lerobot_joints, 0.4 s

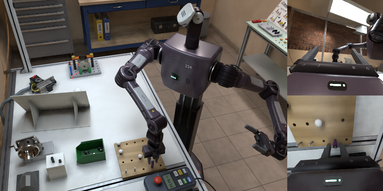R joints 91 -2 -115 74 -66 8 118, 475 49 78, 0 0 -100, -76 65 0, 29. L joints 120 140 -132 96 -43 101 -148, 250 445 318, 45 -69 57, -84 -55 0, 110. Torso joints 855. Base. Camera 1249 437 1282, -65 -39 -65, -54 84 3
{"right_j1.pos": 91.2, "right_j2.pos": -1.6, "right_j3.pos": -115.0, "right_j4.pos": 73.9, "right_j5.pos": -65.9, "right_j6.pos": 8.0, "right_j7.pos": 117.6, "right_grip.pos": 26, "left_j1.pos": 120.5, "left_j2.pos": 140.1, "left_j3.pos": -131.8, "left_j4.pos": 96.3, "left_j5.pos": -43.0, "left_j6.pos": 101.0, "left_j7.pos": -148.3, "left_grip.pos": 100, "t1.pos": 855.3, "forward.pos": 0.0, "left.pos": 0.0, "turn_left.pos": 0.0}

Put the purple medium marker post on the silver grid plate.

{"right_j1.pos": 89.2, "right_j2.pos": -2.7, "right_j3.pos": -116.1, "right_j4.pos": 72.0, "right_j5.pos": -64.9, "right_j6.pos": 6.8, "right_j7.pos": 117.0, "right_grip.pos": 26, "left_j1.pos": 120.4, "left_j2.pos": 140.2, "left_j3.pos": -131.7, "left_j4.pos": 96.4, "left_j5.pos": -43.0, "left_j6.pos": 101.0, "left_j7.pos": -148.3, "left_grip.pos": 100, "t1.pos": 855.3, "forward.pos": 0.0, "left.pos": 0.1, "turn_left.pos": 0.0}
